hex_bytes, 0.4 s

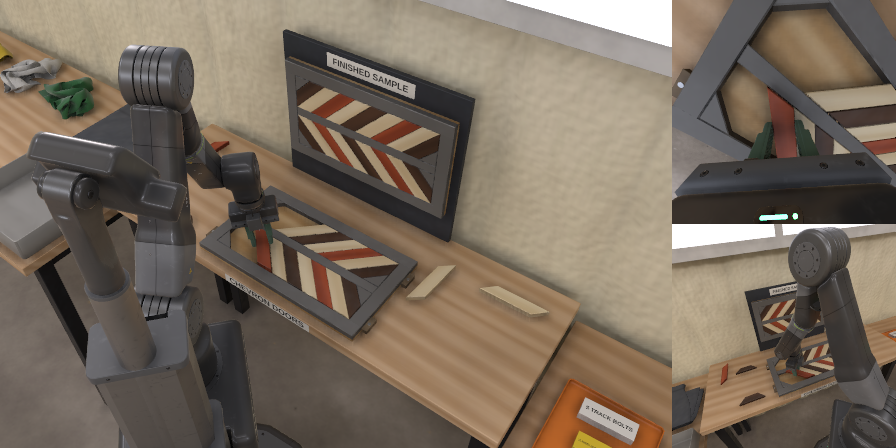R -191 1087 1046, 10 99 2, 99 -10 13, 30. Base. Camera 1124, -1 70 71, 100 1 0

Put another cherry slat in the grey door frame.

7F6804825800800800967800800800
